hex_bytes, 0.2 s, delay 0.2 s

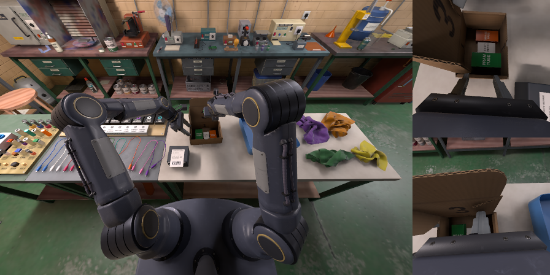R 39 567 563, -4 85 53, 100 0 8, 0. L -103 621 507, 52 85 4, 4 2 -100, 55. Base. Head 0 54. Camera 690, 0 81 59, 100 0 0

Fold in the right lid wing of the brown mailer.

8907C264B8077DB7C2A2E8008008008008008007DB800800800800800
